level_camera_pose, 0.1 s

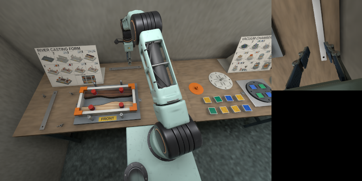R -57 598 673, 0 100 0, -20 0 98, 49. Base. Head -5 58. Camera 1553, 0 85 53, 100 0 0
R486650418500600500480500598049 B500500500 E500500

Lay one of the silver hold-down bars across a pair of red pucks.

R490650423500600500490500599049
